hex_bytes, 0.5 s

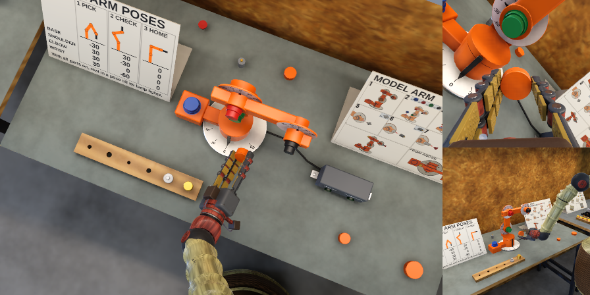R 56 1272 183, 41 39 83, 67 -74 1, 43. Base. Camera 1417, 0 99 17, 100 0 0

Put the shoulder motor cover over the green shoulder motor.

A1D72F8A65BFB03941C0C800800800
